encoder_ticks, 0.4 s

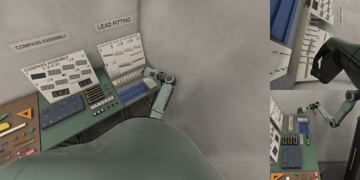R joints 13 20 94 66 -78 -122, 727 67 909, 83 26 -49, -19 96 20, 0, tips 22 48 128, 25 62 130, 8 53 81, -13 50 72. Torso joints 563. Base. Head 14 56. Camera 99 17 1531, 54 14 -83, 25 -97 0
2196,2278,3117,2799,1164,658,0,22,48,128,25,62,130,8,53,81,-13,50,72,563,0,0,2048,2211,2687

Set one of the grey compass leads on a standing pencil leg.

2096,2389,3025,2697,1176,802,0,23,51,127,26,60,129,8,53,79,-13,50,71,563,0,0,2048,2211,2687
